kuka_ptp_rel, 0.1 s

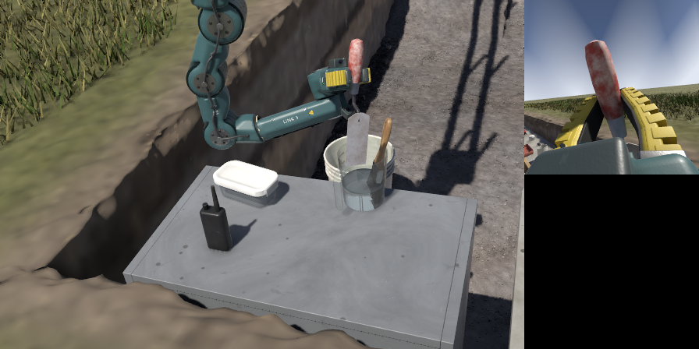R joints -19 -24 15 115 -113 -66 76, 331 -68 363, 56 -69 45, -81 -56 14, 22. Torso joints 408. Base. Camera 640 -1179 938, -37 73 -57, 92 37 -13

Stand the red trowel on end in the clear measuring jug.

PTP_REL {A1 -2.27, A2 1.05, A3 -0.83, A4 -1.57, A5 -3.02, A6 -4.15, A7 1.95}
GRIP(13.4)
